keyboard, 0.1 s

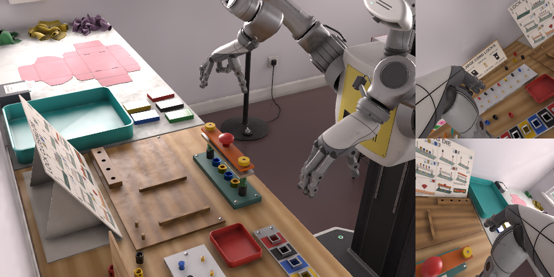R 46 606 1261, 1 100 -1, -91 1 40, 104, tips 9 -10 133, 26 113 135, 7 112 135, -11 44 71. L 248 586 794, 0 100 0, 90 0 44, 104, tips 9 10 133, 25 -112 135, 7 -113 135, -11 -113 131. Base. Camera 882, 0 53 85, 100 0 0

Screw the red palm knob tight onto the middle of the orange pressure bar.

esc
